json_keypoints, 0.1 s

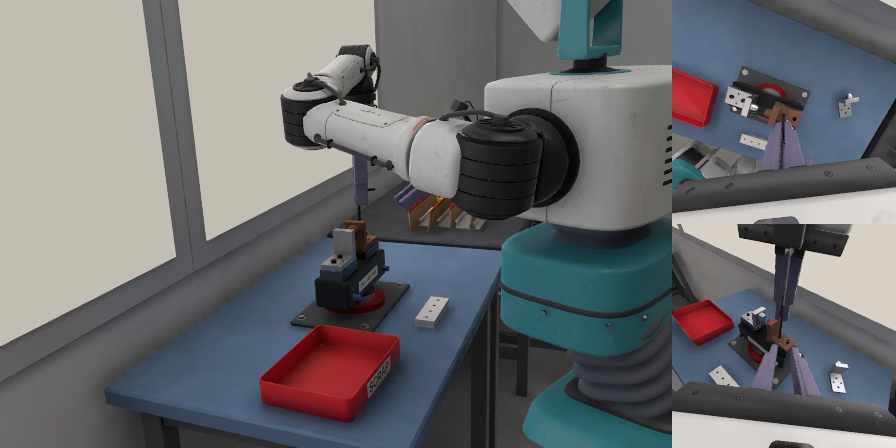R 487 -87 1049, 42 71 -57, 86 -51 0, 24. L 523 -1 1066, 1 0 -100, 80 -60 0, 4. Base. Camera -344 812 1355, 73 -63 -27, -66 -75 -6
{"right": {"points": [437.4, -171.8, 1118.0, 468.3, -75.8, 1049.2, 506.6, -98.5, 1049.2]}, "left": {"points": [522.3, -1.9, 1186.3, 532.9, -8.6, 1066.3, 513.4, 5.9, 1066.3]}, "base": [0.0, 0.0, 0.000]}

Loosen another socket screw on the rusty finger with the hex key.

{"right": {"points": [437.4, -171.7, 1117.9, 468.3, -75.8, 1049.2, 506.6, -98.5, 1049.1]}, "left": {"points": [520.3, -0.2, 1186.3, 525.4, -9.4, 1066.3, 517.0, 9.2, 1066.3]}}
